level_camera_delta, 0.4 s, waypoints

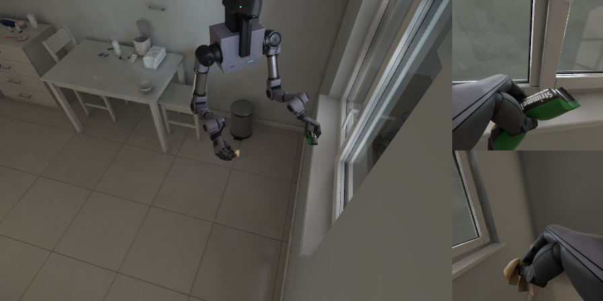R 34 1220 936, 74 56 -38, -21 -34 -92, 0, tips 16 32 124, 20 44 123, 5 40 121, -11 47 122, -28 48 109. L 500 1238 1080, 4 77 -64, -98 15 11, 14, tips 16 -29 125, 21 -57 126, 5 -58 125, -11 -53 122, -29 -53 109. Base. Camera 1565, 0 78 62, 100 1 0

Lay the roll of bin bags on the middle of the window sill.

R500500500500500500500t504536483i499483491m500496498r499501500 L539517439553510499486t500495499i500504499r500502499l501501499 B500500500
